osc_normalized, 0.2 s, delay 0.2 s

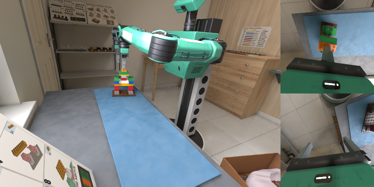R 463 -320 192, 0 -1 -100, 18 98 -1, 110. L 499 -44 197, 0 0 -100, 25 97 0, 0. Base. Camera 777 788 401, -40 -82 -40, -91 42 6

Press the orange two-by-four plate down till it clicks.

[-0.002, 0.000, 0.001, 0.000, 0.000, 0.000, -1.00, -0.027, 0.015, 0.122, 0.000, 0.000, 0.000, 0.99, 0.000, 0.000, 0.000]
